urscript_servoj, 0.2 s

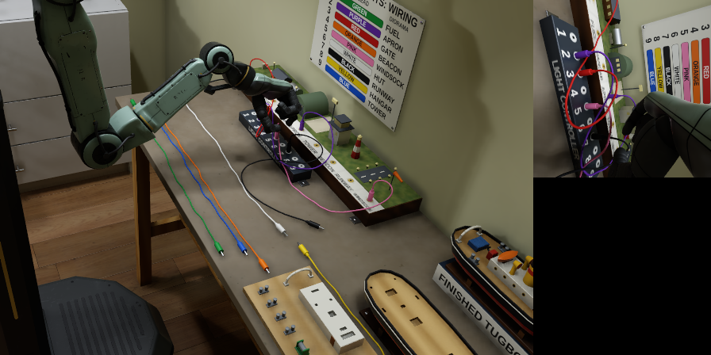R joints -6 1 124 -23 -74 -32, 593 -48 104, 25 -62 -75, 94 34 3, 13, tips 22 34 129, 23 79 131, 8 52 89, -13 49 80. Torso joints 614. Base. Camera -91 -1141 916, 41 69 -60, 89 -44 10
servoj([-0.1086, 0.0165, 2.1582, -0.3936, -1.2971, -0.5537])
rq_move(226)
set_thumb([0.022, 0.034, 0.129])
set_index([0.023, 0.079, 0.131])
set_middle([0.008, 0.052, 0.089])
set_ring([-0.013, 0.049, 0.080])
set_torso([0.614])
set_base([0.000, 0.000, 0.0000])

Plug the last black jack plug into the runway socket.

servoj([-0.0944, 0.0978, 2.1191, -0.5146, -1.4841, -0.2979])
rq_move(227)
set_index([0.023, 0.079, 0.130])
set_middle([0.007, 0.052, 0.089])
set_base([0.000, 0.000, -0.0004])
